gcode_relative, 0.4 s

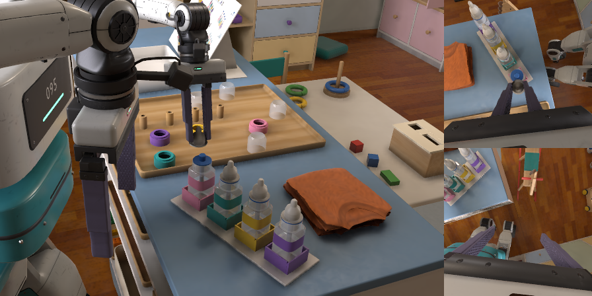R 301 -219 323, 0 0 -100, 0 -100 0, 128. L 368 269 167, 10 -28 -96, -93 -37 1, 30. Base. Camera 452 -757 760, -2 85 -52, 100 6 5

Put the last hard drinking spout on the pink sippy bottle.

T2 G91 G1 X11.6 Y-27.3 Z-18.7 A0.0 B0.0 C0.0 S0.0
